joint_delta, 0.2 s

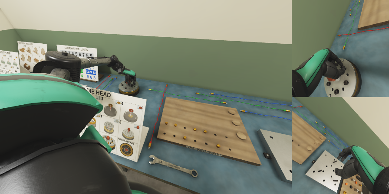R joints 70 47 -41 75 74 -81 -12, 601 -301 307, 1 0 -100, 87 50 1, 31, tips 15 23 124, 24 70 125, 6 70 125, -10 40 66, -21 39 60. L joints 84 73 -107 49 140 -49 -65, 484 605 92, -1 0 -100, -94 35 1, 2, tips 15 -34 124, 16 -58 126, 7 -45 63, -10 -43 56, -22 -42 51. Torso joints 372. Base. Head 43 40. Camera 72 58 558, 54 52 -66, 69 -73 -2

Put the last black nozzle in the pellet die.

R500500500500500500500501t500500499r500500500l500500500 L489496505493512501484498t501490497i502511496m500501501r500501500l500500500
